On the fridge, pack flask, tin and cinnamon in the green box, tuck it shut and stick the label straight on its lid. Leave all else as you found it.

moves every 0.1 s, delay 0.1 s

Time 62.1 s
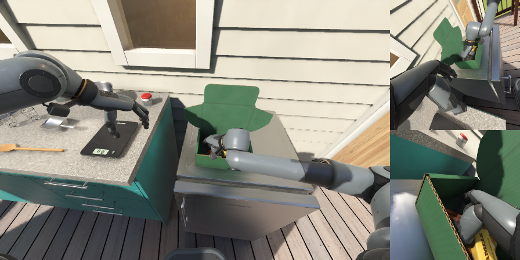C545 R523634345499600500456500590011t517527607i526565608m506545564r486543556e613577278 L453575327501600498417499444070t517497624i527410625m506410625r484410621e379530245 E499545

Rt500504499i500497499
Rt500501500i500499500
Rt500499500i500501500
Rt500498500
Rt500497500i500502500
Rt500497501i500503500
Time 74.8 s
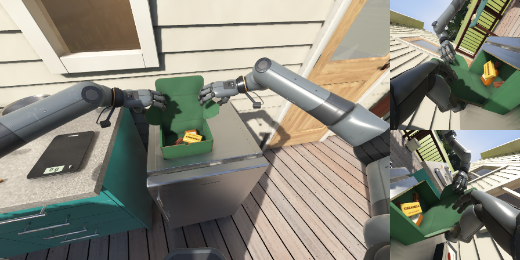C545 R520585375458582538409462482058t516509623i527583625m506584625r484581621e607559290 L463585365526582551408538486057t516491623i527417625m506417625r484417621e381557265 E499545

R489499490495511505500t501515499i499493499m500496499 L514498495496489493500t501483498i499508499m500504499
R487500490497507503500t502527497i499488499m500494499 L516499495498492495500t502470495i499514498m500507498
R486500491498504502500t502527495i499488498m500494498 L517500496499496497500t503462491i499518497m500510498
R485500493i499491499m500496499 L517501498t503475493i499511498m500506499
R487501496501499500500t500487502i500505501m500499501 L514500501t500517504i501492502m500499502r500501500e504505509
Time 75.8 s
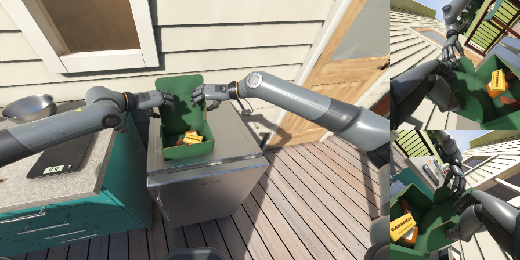C545 R511584370457582538411455497051t516509624i526576625m506576625r485577621e611557288 L473585363527582551415545472054t516494624i526424625m506424624r485423621e381555266 E499545

Rt501502500 Lt500498500
Rt501505500 Lt501494500
R499500500t501507500 L501500500t501491500
R497500499t501500500i500499500m500498500r500498500 L503501501t501501500i500502500m500501500r500501500
R492500499501498499500t501508500i500496500r501493500 L508501502500502501500t501493500i500504499m500502500r501507500
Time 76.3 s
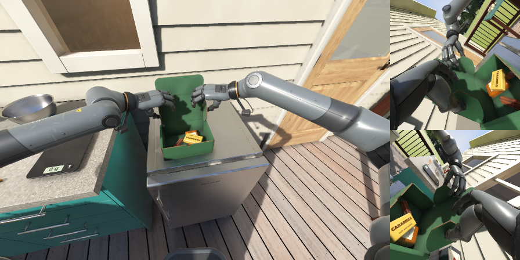C545 R511585370458582538411455497050t517510624i526576625m506576625r485577621e611557288 L474585363527582551415545472052t517493624i526424625m506424624r485423621e381555266 E499545

R487501498502496498500t501522497i499489498m500494498 L512501503501504502500t501479498i499512498m500506499
R489501499t503537492i499482496m500491497 L510501503501504502500t502463494i499518496m500509498
Lt502472495i499513497m500506498
R507497500499502501500t501515496i500495499m500498500r500501500 L494497498500498499500t500506501i501488502m500494501r499494500
R518495501498504502500t499494503i501506502m500502502 L483495495499495497500t499516504i501487503m500496502r500498500
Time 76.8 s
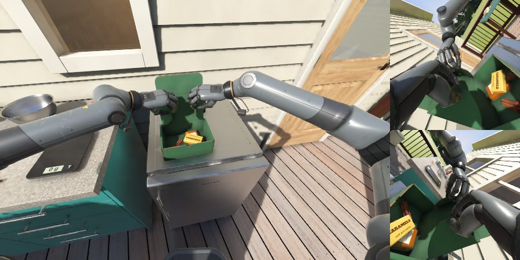C545 R507585369458582538410457493005t519541618i525558621m506567622r485570621e608557290 L477585364527582550413543476012t518465620i525441621m506432623r485430621e383556269 E499545

R522492504t498476506i502518504m500510503r499507500 L478492496t498524503i501484502m500492501r499493500
R521489507500500500500t498482505i501510503m500502502r500499500 L478490499500500500500t499513501i500497500m500500501r500500501
R514485507t499481502i501510501m500506500r500503500 L484484502t499513499i501494500m500495500r500495500
R507480504t499492501i500501500m500499500r500498500e501490500 L493480501t500499500i500499500m500499500r500499500
R502477496t500491500i500505500m500505500r500505500e504486497 L500477495t501500500i501493500m500493500r499493500
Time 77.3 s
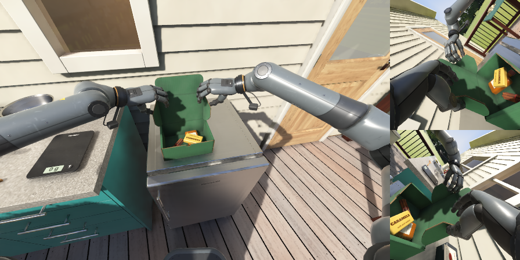C545 R517579372458582538411456496039t517518624i526573625m506574624r485574621e611557287 L467579363527582551415545473052t516491624i526423624m506423625r485423621e380551262 E499545

R501478488t500493500i501509500m500509500r499510500 L503478488t501499500i501494500m500493500r499493500
R500485488i501510500m500510500r499510500 L503484489
R500494494 L502494495t500501500
R500500500 Li500499500
hold
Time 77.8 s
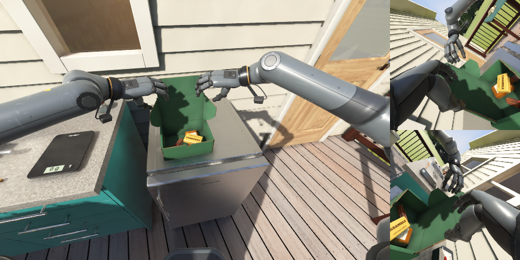C545 R517571369458582538410456496057t517510624i527584625m506583625r484584621e613552286 L468571360527582551414544473057t517491624i527417624m506416625r484416621e379547261 E499545

hold
hold
L500499498
R500499499 L500499499
L500499500
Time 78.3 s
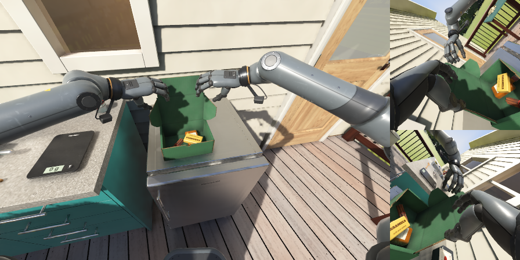C545 R517571369458582538410456496058t517510624i527584625m506584625r484584621e613552285 L468572359527582551415545473058t517491624i527416624m506416625r484416621e379547260 E499545

hold
hold
R514501499495502501500t500499500m500501500r500501500 L504486495502497500500t500501500i500498500m500498500r500499500
R527502500490504501500t500493500i501506500m500507500r499507500 L508471492504494499500t500507500i501493500m500493500r499493500
R533503503486505502500t500488500i501512500m500512500r499512500 L509463498505490497500t500512500i501487500m500487500r499488500
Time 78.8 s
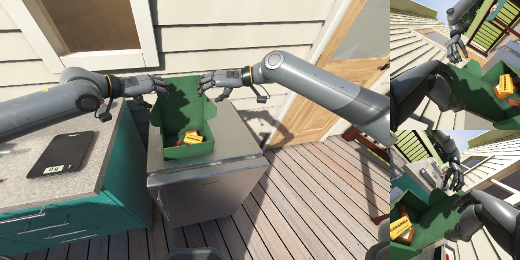C545 R521572368458584535411455500059t517509624i527584625m506584625r484584621e615552284 L470567358526581553416545472059t517491624i527415624m506415625r484415621e380545259 E499545

R533505509485505502500t500484500i501516500m500516500r499513500 L508463508504488494500t500516499i502484500m500484500r499484500
R528508518484506501500t500483498i501513499m500517500r498517500e496498505 L507471515502486492500t500516498i501488500m500484500r499487500
R520509525484505501500i501508499r499512500 L506481518501484492500r499492500
R512509529484505501500i501506499 L506489515501483492500i500495499r499494500
R505511529484506501500 L508495510502483491500
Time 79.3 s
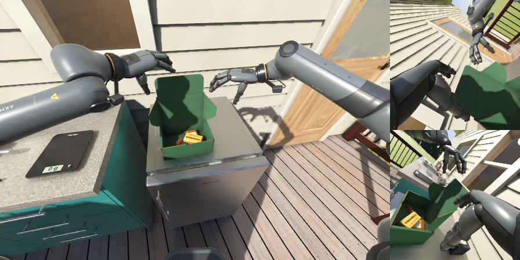C545 R535574376457589514413455522096t516488622i529604624m506606625r482606621e614551285 L473551364519576562431556454096t517512622i529397625m506394625r482396621e381548264 E499545

R498512529485506501500 L509500506504483491500
R492511528487505501500 L509504504506483492500
R493507518492503500500 L509506504506483492500e518536517
R497503507 L509508504506483492500e522534517
L510508503507484493500
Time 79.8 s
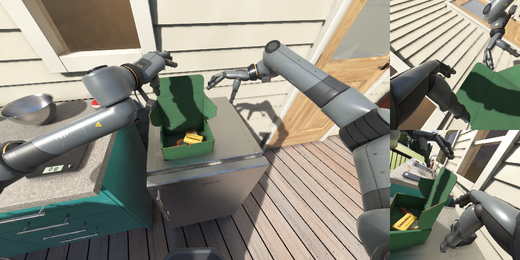C545 R534580387456590497416460538096t516487622i529605624m506607625r482607621e600553297 L477553367510568572458569441096t517513622i529395624m506393625r482393621e389569275 E499545

L511510503507484493500
L510510505506484492500
L509512506506484492500
L509512506506484492500
L510511506506484492500e531517514
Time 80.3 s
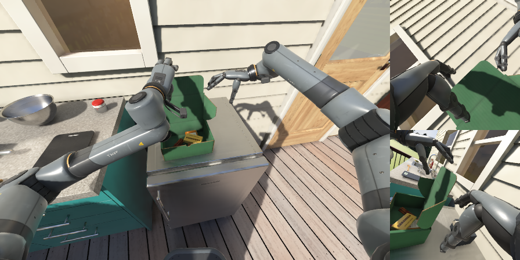C545 R534580388456590498416460538096t516487622i529605624m506607625r482607621e600553297 L481559370496559581488580441096t517513622i529395624m506393625r482393621e403586283 E499545

L511511506506483492500e530514514
L510511506506485493500
L506507503504491496500
L501502501
R499499499
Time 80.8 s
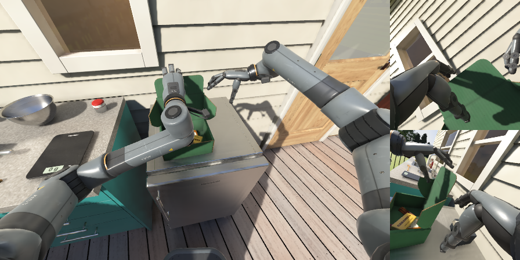C545 R534580388456590498417460538096t516487622i529605624m506607625r482607621e599553297 L485563373484553583511585448096t517513622i529395624m506393625r482393621e418593289 E499545

hold
hold
hold
R500501501 L501501501
R500501501
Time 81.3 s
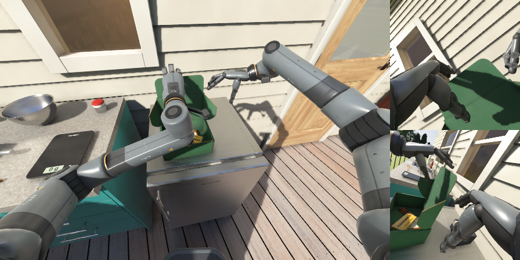C545 R534580388456590498417460538096t516487622i529605624m506607625r482607621e600553298 L485563373484553583511585448096t517513622i529395624m506393625r482393621e418593289 E499545

hold
hold
L500500500
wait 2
L500502500
L500510498
L501518496
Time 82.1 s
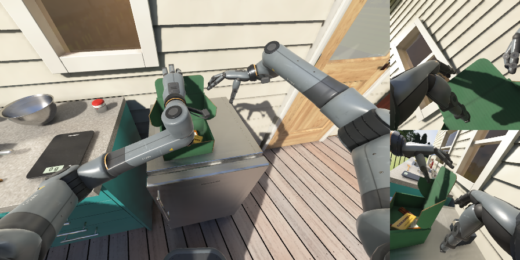C545 R534580388456590498417460538096t516487622i529605624m506607625r482607621e599553298 L485564373484553583511585448096t517513622i529395624m506393625r482393621e418593289 E499545

L501517491
L502515486
L503514483i499505502e498506494
L504516482i499508503r500502500e499506494
L504518483i499511504e500508492
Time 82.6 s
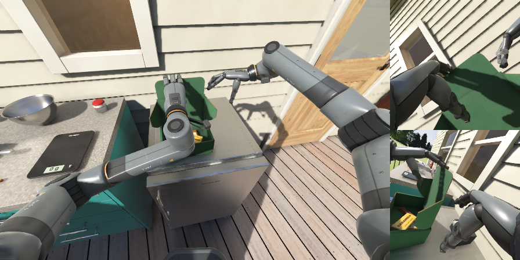C545 R534580388456590498417460538096t516487622i529605624m506607625r482607621e599553299 L486569368484551584511586450096t517513622i530386620m506393625r482390620e417596286 E499545

L503522484i499513505r500505501e500509491
L502525486496499500500i498515506e500509491
L502527489i498516506r501505502
L502523489i499511504r500501501
L502522488r500499500
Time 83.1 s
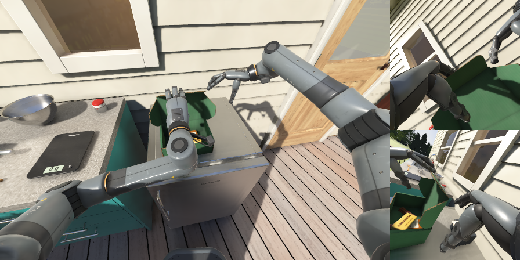C545 R534580388456590498417460538096t516487622i529605624m506607625r482607621e599553298 L488577357483552584511586449096t517513622i529396624m506393625r482394621e416600281 E499545

L501523490i500503501
L501524494i500502500
L500525499i500501500
L499525502i500501500e497502495
L498523504i500498499
